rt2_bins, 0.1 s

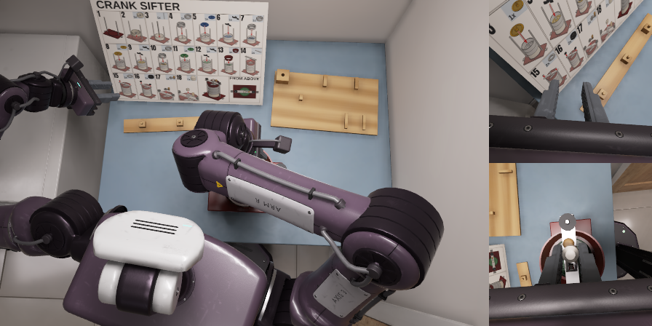R 317 -59 282, 10 -32 -94, -95 -31 0, 20. L 401 376 126, 52 -36 -78, -57 -82 0, 29. Base. Camera 115 -102 1109, 22 9 -97, 35 -94 0

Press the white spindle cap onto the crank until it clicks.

0 127 134 126 128 128 128 254 128 128 128 128 128 128 187 128 128 128
